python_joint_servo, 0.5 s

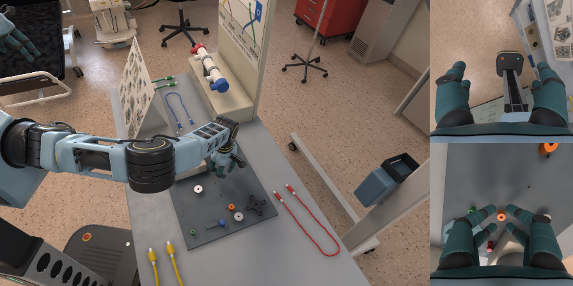R joints 45 110 -76 92 -75 61 13, 273 -621 68, 0 1 -100, -84 55 1, 15, tips 18 -16 131, 19 15 131, -19 15 131, -19 -16 131. L joints 105 35 -72 94 -75 115 -26, 446 138 356, 0 0 -100, 0 -100 0, 112, tips 19 66 131, 19 -66 131, -19 -66 131, -19 66 131. Torso joints 737. Base. Camera -233 -677 848, 62 10 -78, 16 -99 0
right.servo_j([0.784, 1.924, -1.322, 1.609, -1.304, 1.073, 0.231])
right.gripper.move(0.015)
right.move_thumb(0.018, -0.016, 0.131)
right.move_index(0.019, 0.015, 0.131)
right.move_middle(-0.019, 0.015, 0.131)
right.move_ring(-0.019, -0.016, 0.131)
left.servo_j([1.829, 0.619, -1.265, 1.643, -1.306, 1.999, -0.456])
left.gripper.move(0.112)
left.move_thumb(0.019, 0.066, 0.131)
left.move_index(0.019, -0.066, 0.131)
left.move_middle(-0.019, -0.066, 0.131)
left.move_ring(-0.019, 0.066, 0.131)
torso.move(0.737)
base.move(0.000, 0.000, 0.000)

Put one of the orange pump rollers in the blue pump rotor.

right.servo_j([0.771, 1.897, -1.349, 1.594, -1.309, 1.031, 0.228])
right.gripper.move(0.029)
right.move_thumb(0.018, -0.023, 0.131)
right.move_index(0.019, 0.023, 0.131)
right.move_middle(-0.019, 0.023, 0.131)
right.move_ring(-0.019, -0.024, 0.131)
left.servo_j([1.829, 0.618, -1.266, 1.642, -1.306, 1.999, -0.456])
